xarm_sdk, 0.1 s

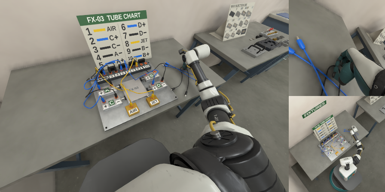R 527 -621 -4, 0 1 -100, 77 -63 -1, 0, tips 18 34 106, 20 49 107, 6 43 74, -10 40 65, -21 39 59. Base. Head -27 48. Camera 142 -41 486, 46 -30 -84, -45 -89 7
arm.set_servo_cartesian([526.5, -620.6, -4.1, -179.6, -0.1, 50.6])
arm.set_gripper_position(0)
arm.move_thumb(18.2, 34.0, 106.2)
arm.move_index(20.0, 48.7, 107.1)
arm.move_middle(6.4, 43.3, 73.6)
arm.move_ring(-9.6, 40.4, 65.3)
arm.move_little(-21.4, 39.1, 58.9)
base.move(0.0, 0.0, 0.0)
head.move(-26.9, 48.0)

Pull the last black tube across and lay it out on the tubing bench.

arm.set_servo_cartesian([527.3, -620.4, 7.0, -179.7, -0.1, 50.6])
arm.move_thumb(21.1, 58.2, 91.3)
arm.move_index(23.9, 30.2, 91.0)
arm.move_middle(6.4, 43.3, 70.6)
arm.move_ring(-9.6, 40.4, 62.8)
arm.move_little(-20.8, 39.1, 56.4)
base.move(0.0, 0.1, 0.0)
